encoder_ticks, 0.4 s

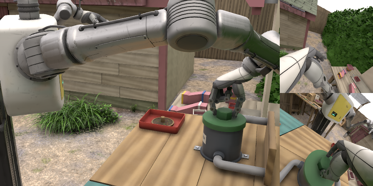R joints 98 61 -119 70 -29 88 49, 596 -292 144, -1 -1 -100, -76 65 0, 25, tips 14 21 134, 18 78 136, 7 48 68, -11 47 60. L joints -20 54 60 141 72 -82 90, 403 540 289, 63 -53 -57, -60 -80 8, 104, tips 9 10 133, 25 -112 135, 7 -113 135, -11 -113 131. Torso joints 637. Base. Camera 94 -1065 535, 27 90 -35, 96 -29 -1
3164,2745,691,2839,1723,3055,2600,25,14,21,134,18,78,136,7,48,68,-11,47,60,1824,2667,2736,3657,2864,1114,3066,104,9,10,133,25,-112,135,7,-113,135,-11,-113,131,637,0,0,2048

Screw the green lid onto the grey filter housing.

3184,2914,664,3057,1795,2653,3043,11,30,58,121,22,41,121,7,48,68,-11,47,60,1823,2665,2735,3657,2863,1114,3065,104,9,10,133,25,-112,135,7,-113,135,-11,-113,131,637,0,0,2048
